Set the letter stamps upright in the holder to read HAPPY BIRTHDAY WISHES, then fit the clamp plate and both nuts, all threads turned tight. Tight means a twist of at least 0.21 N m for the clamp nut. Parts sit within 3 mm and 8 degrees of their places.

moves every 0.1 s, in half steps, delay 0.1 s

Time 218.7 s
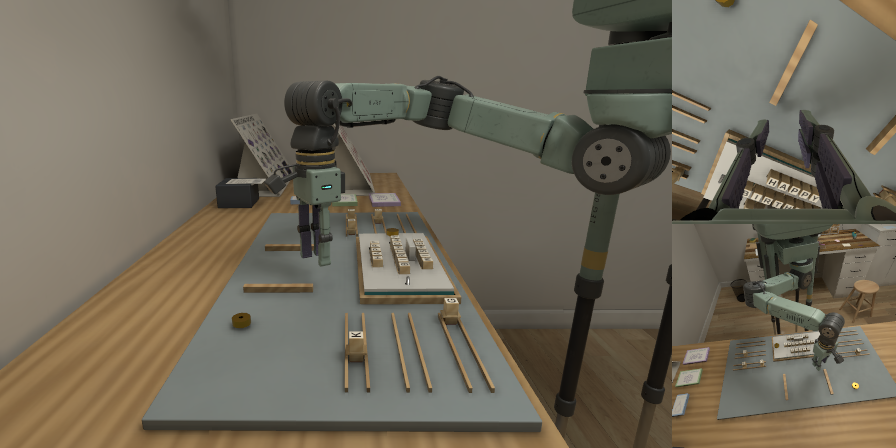C517 R490565418500600500449500586038e555507484

R435500418500410502500
R433500418500408502500
R433500418500410502500
R436502420500414502500
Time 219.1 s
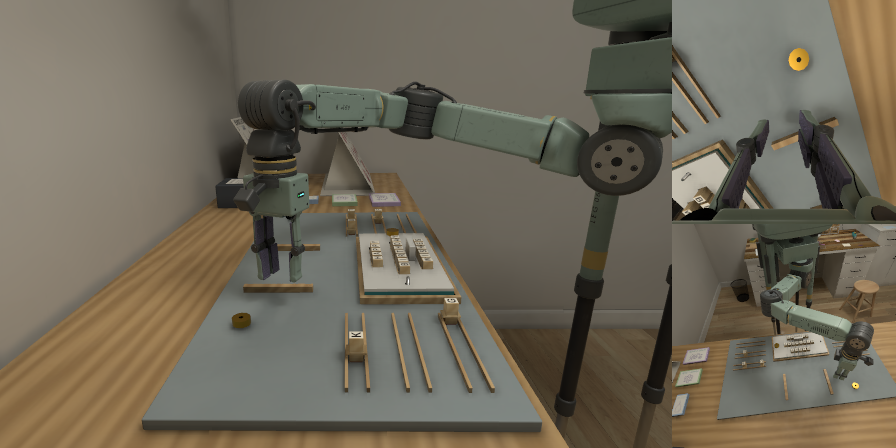C517 R476565401501600501408501539038e540510467

R438504425498416502500
R453508443500436502500
R471510467500460502500
R488506488500482502500
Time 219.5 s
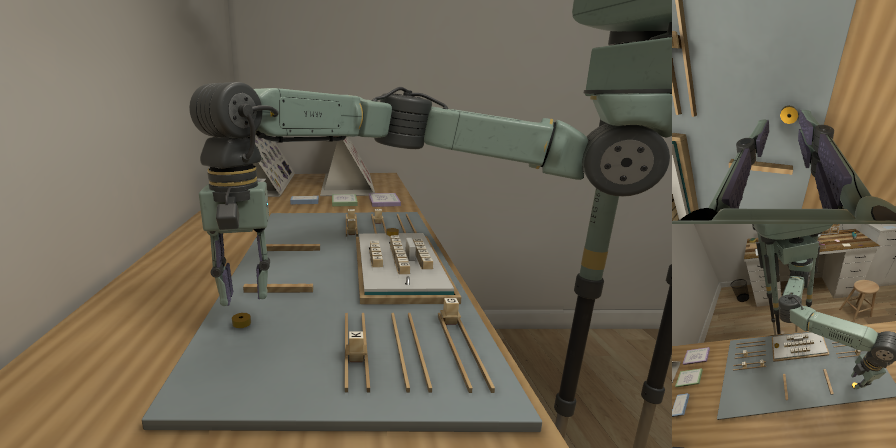C517 R465567387501600500401501487038e531513449

R494502499
R498500500
hold
hold
